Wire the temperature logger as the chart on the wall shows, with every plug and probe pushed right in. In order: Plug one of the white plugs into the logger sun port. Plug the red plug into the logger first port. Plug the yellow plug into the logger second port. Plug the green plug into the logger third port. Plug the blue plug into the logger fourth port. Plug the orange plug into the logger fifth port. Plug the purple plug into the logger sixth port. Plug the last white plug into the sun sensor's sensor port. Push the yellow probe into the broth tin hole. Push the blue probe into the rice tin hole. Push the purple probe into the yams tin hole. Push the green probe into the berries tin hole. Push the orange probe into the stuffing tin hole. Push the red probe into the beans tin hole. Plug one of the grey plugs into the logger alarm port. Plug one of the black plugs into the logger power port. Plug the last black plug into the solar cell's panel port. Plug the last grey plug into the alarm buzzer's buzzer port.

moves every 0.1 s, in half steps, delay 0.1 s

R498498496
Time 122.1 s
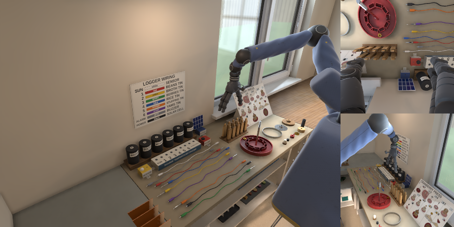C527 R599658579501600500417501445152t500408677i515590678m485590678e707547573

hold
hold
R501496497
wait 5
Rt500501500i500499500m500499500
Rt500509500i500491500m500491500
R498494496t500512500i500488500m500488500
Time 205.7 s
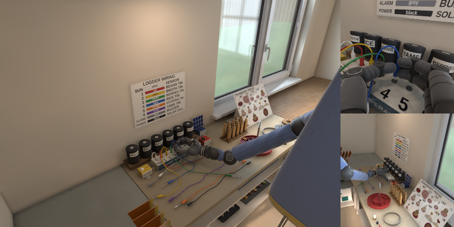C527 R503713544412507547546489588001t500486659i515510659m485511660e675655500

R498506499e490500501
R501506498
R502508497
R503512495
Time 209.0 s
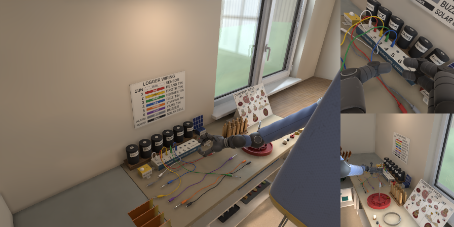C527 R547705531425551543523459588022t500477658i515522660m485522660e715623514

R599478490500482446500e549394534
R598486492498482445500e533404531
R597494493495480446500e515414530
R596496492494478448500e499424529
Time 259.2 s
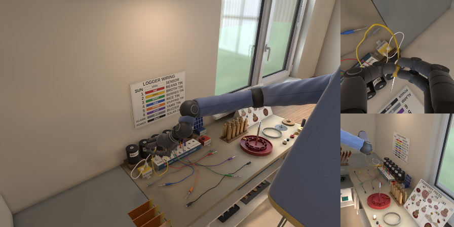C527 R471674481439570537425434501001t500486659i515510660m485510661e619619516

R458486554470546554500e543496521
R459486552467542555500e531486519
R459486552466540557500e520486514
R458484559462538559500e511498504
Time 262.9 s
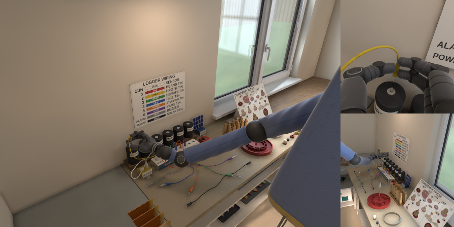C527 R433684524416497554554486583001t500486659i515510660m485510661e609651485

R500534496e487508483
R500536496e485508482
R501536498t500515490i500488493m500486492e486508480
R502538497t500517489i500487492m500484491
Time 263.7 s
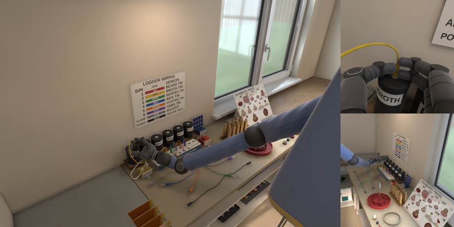C527 R433695524416497554554486583001t500486659i515510660m485511661e606654480

hold
hold
R499504497t500516489i500487492m500485491
R499500497500500500500t500506495i500497496m500495495
R499498497t500495498i500507499m500507498
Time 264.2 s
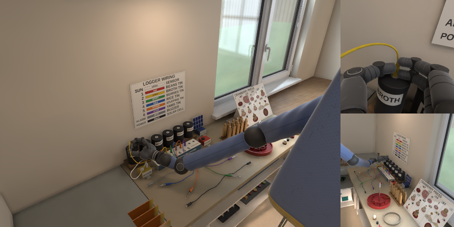C527 R433695524416497554554486583001t500486659i515510660m485511661e606654479

R503498495t500491500i500511500m500511499
R511498490t500490501i500512501m500511500
R520494486i500507501m500507501
R533492485t500498500
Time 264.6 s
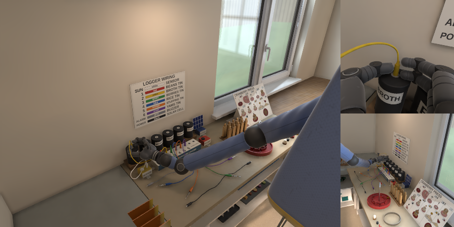C527 R434695523416497554554486583020t500478659i515521660m485521660e609655480

R543494486m500500501e536506517
R548496494e540504522
R547494500m500499500e541504520
R549496504e543504521
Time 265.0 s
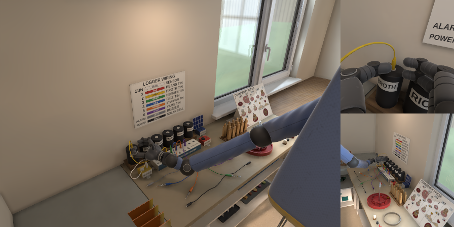C527 R444695521416497554554486583022t500477658i515522660m485522661e619656485

R548494506e543502521
R548496501e543504519
R547496496500500500500e545504518
R548494489495500492500e552496526
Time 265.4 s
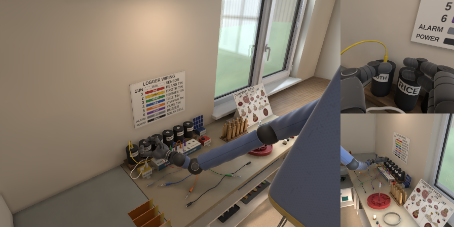C527 R455694522416497555554487583022t500477658i515522660m485522660e630657490

R546492486491500483500e559486538
R544490482501498471500e556470550
R542490476514494457500e547456558
R540488473529488445500e537438567
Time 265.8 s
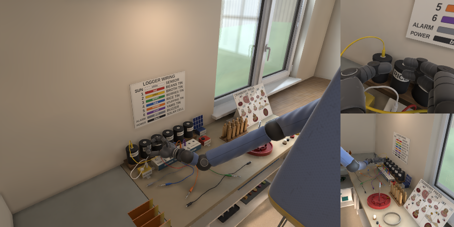C527 R465694519417512554551478583022t500477658i515522660m485522660e642651500

R539492470541484436500e525424571
R537492469550476432500e514414574
R534490467552470429500e507406570
R534490467549466429500e504406563
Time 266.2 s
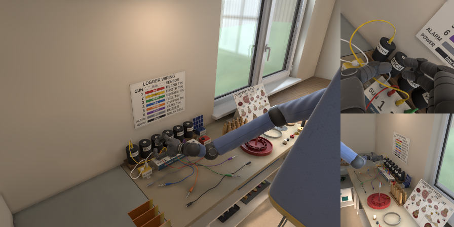C527 R475693513420533550519435573022t500477658i515522660m485521660e645634515

R533490464548462431500e499410556
R533492464547458433500e495420546
R531492465544454435500e489430533
R531494465541450436500e483438525
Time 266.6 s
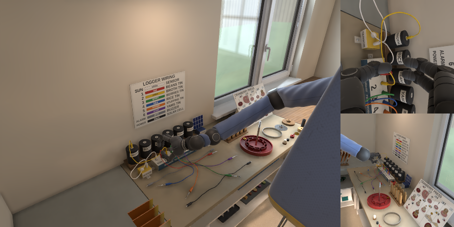C527 R482692506427553544465416542022t500477658i515522660m485521660e644615525

R532494463539446435500e469440521
R532496463538442437500e455438517
R527500463534438439500e441430513
R521508461533434441500e428426508
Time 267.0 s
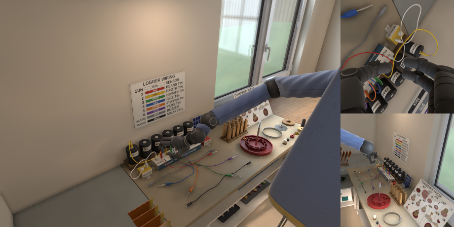C527 R490692498438570536424436493022t500477658i515522660m485521660e636601529

R518516459530432443500e418426500
R508522460526430445500e414432492
R501528463524426449500e410432486
R493534465520422451500
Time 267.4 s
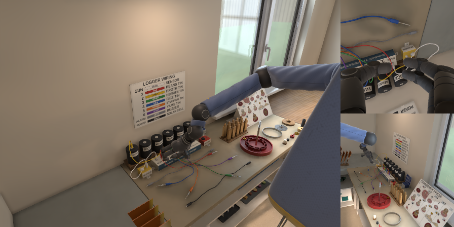C527 R494697490453585525423474441022t500477658i515522660m485521660e619586528

R485536470516420454500
R480536474514418457500
R479536476509418461500e412464461
R479538476504420465500e412466456
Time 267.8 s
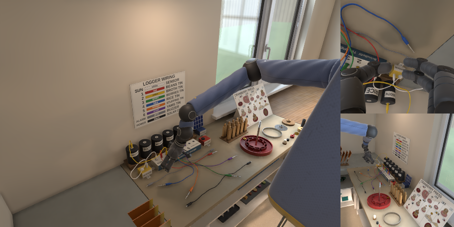C527 R492706484471595513469503405022t500477658i515522660m485521660e600577522

R479536476500424469500
R479538476495436474500
R481536477492450479500
R485534479494472487500
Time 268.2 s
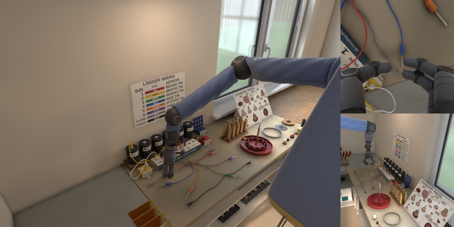C527 R488715479488599500522502402022t500477658i515522660m485521660e584575512

R487528483
R493516489
R500504493502500501500
hold
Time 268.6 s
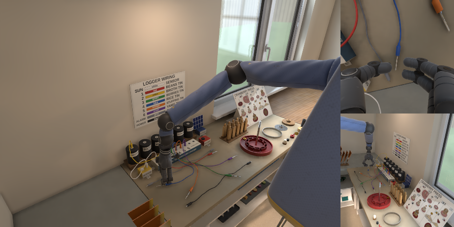C527 R486720476493600497529499404022t500477658i515522660m485521660e581578508

hold
R512512503
R525526506
R531534507500496500500
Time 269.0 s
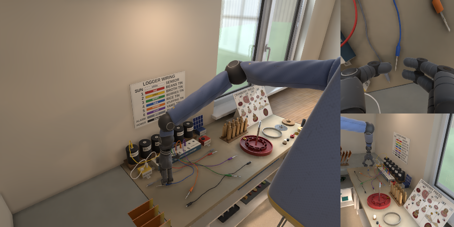C527 R488722477492600498530500404022t500477658i515522660m485521660e583580509

R530532509500494500500
R522534506e504514500
R513532501500498500500e500518496
R505524499
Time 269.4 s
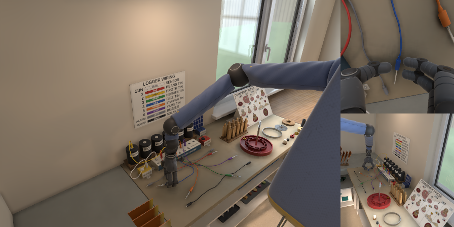C527 R493730479492600497532500405022t500477658i515522660m485521660e584583510

R501518498t500504500i500496500m500496500
Rt500505500i500495500m500495500
Rm500495500
Rt500503500i500496501m500495500
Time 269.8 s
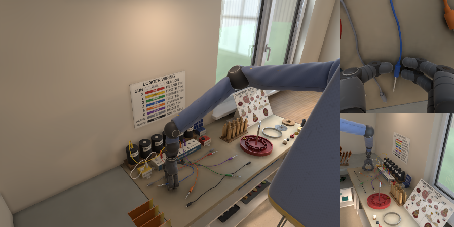C527 R493733479493600497533500406015t500481658i515518659m485518660e585585510

Rt500503500i500496501m500495500
Rt500503500i500496501m500495500
Rt500504500i500496501m500495500
Rt500499500i500496501m500499500
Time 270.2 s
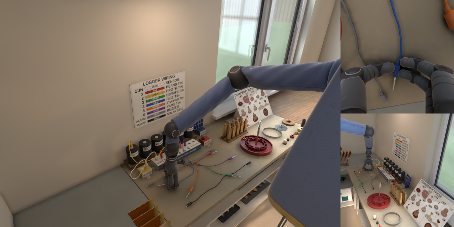C527 R493733479493600497533500406007t500484659i515514659m485513660e585585510

Ri500496501
Ri500495500m500501499
hold
Ri500496501
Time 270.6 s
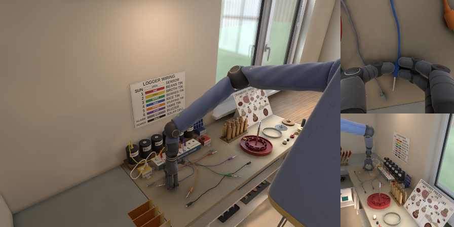C527 R493733479493600497533500406006t500482659i515510659m485513660e585585510

Ri500496501
Ri500496501
R498498499t500501500i500500501
Rt500506497i500497498m500496498
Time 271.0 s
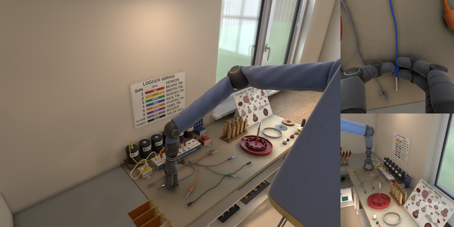C527 R493733479493600497533500406006t500482659i515507660m485514660e584585510

R499498497t500512494i500492495m500491496
R501496498t500514492i500490494m500489494
R501486498t500511495i500492495m500491496
R500472500
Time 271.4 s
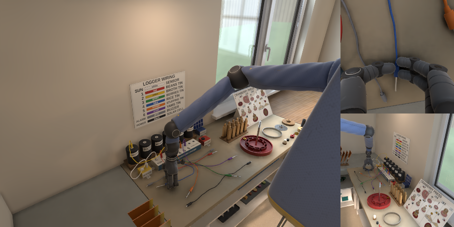C527 R494733479493600497533500405002t500485658i515508660m485512660e585584510

R502454501i500491495
R506440501502504501500t500511494i500490495m500490495
R508432502506520506500t500512494
R508426502509538512500e535468531
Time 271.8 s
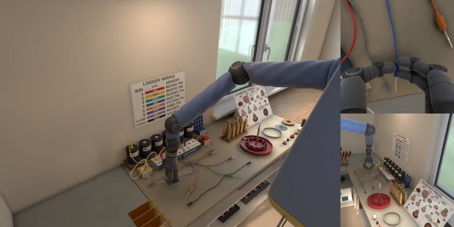C527 R494722480491600499530501405002t500485658i515508660m485512660e589577515

R508424502508556519500t500513492i500488493m500489494e543474533
R508426502507570523500
R508428502503578525500
R507430500500580528500t500514491i500487492m500487493
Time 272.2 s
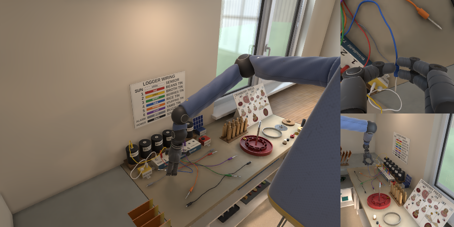C527 R496706481478597511484508402002t500485659i515508661m485512660e599574522

R506430501497580533500e541510520
R504432505494578536500t500515491i500486492e536506517
R501432510491578539500t500516490m500486493
R494434517489578542500
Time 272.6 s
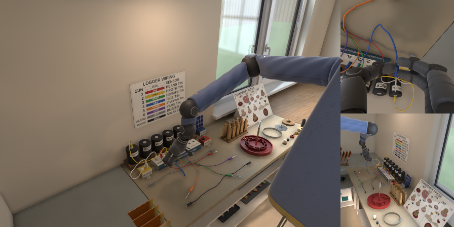C527 R497691483465590525431493428001t500485659i515507660m485512660e608575526

R484442527485576545500t500517489i500485491m500485492e535530512
R476450537483574548500e533536508
R466462545480572553500t500518488i500484491m500485491e537550504
R460474551478570557500e543564502
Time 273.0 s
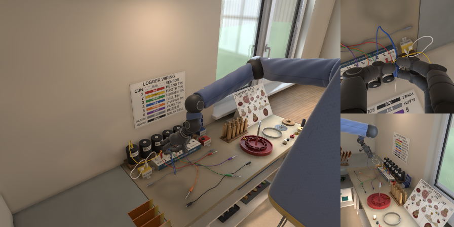C527 R492678490453580538412459477001t500485659i515507661m485512661e615582528

R458480554477566558500t500519487i500484490m500484490e550570502
R458484554475562562500e556568501
R459486552474558563500e554552504
R460486551471554564500e543526507
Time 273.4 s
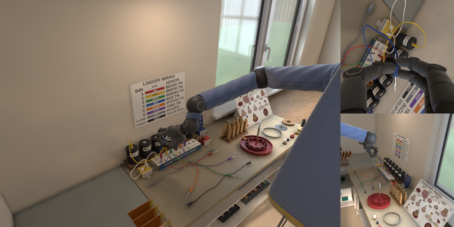C527 R483674502443565549439426528001t500485659i515507661m485511661e624597527

R461484549470548566500e522486511
R461486546470542566500e504466512
R460486546471538564500e492464509
R462486547470534566500e482472503
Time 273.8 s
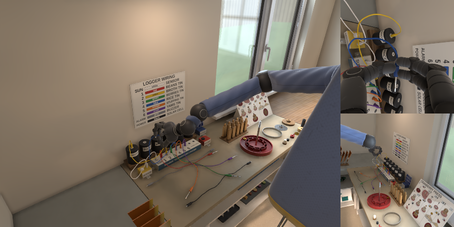C527 R474671513436550558492420560001t500485659i515507661m485511661e626596528

R461484549469532568500e474486496
R460486551466530573500e472506488
R455488552464526576500e466526479
R454492554464522576500e464546471
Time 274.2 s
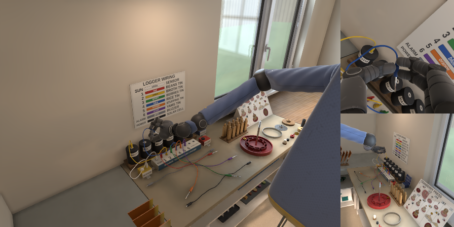C527 R465667525430532564544448574001t500485659i515507661m485511661e622598526

R451492550468518572500
R451494547478512564500e473592449
R453498544486506550500e481606442
R465502535497504528500e488586451
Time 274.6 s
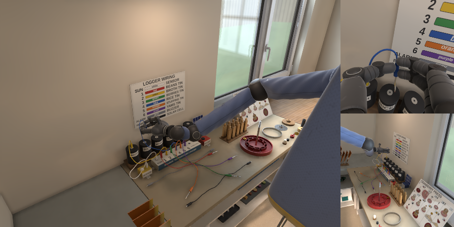C527 R454665536427513567567494574001t500485659i515507661m485511661e617615517

R477500523503502511500e493556465
R488498509e495530481
hold
R499500497
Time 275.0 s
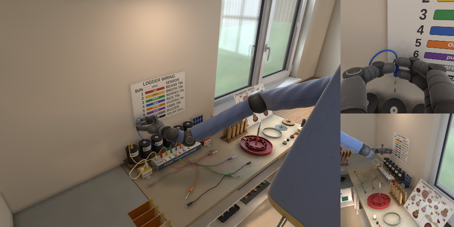C527 R450665541427507568568500573001t500485659i515507661m485511661e616622513

hold
R500502496502500501500
R507516488506500506500e502534478
R515532483509498508500e504556465
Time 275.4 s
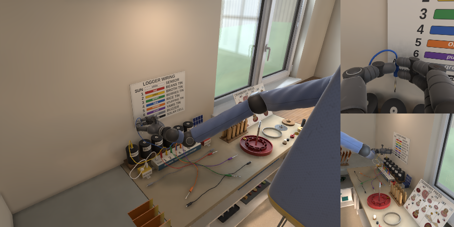C527 R450666541427506568568500573001t500485659i515507661m485511661e616625511

R518546483e503552467
R514548485503500502500e498536476
R507544488e492528479
R502536492e491522480
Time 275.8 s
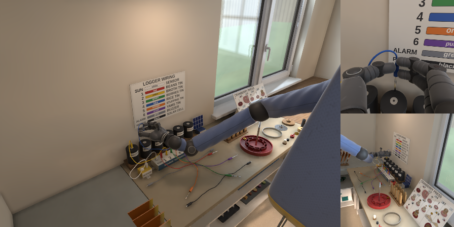C527 R454676538426501568568499574001t500485659i515507661m485511661e617633506

R498524496
R497514501
R496508502
R495506504
